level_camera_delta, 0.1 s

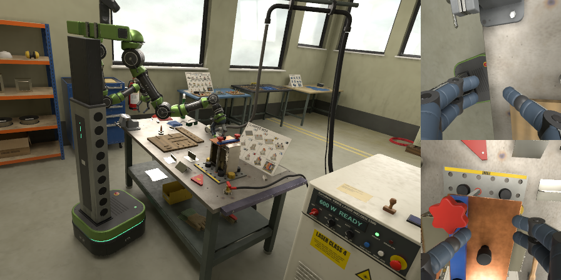R 111 594 1640, 0 100 0, -74 0 68, 52, tips 0 -34 145, 12 35 146, -12 35 146. L -545 645 2207, -26 96 -12, 87 29 41, 30, tips 0 24 146, 12 -23 147, -12 -23 147. Base. Camera 1617, 4 36 93, 100 -10 0

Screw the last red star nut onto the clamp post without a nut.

R500500498500500500507t500493501m500500500 L500500500500500500501t500500500i500500500m500500500 B500500500
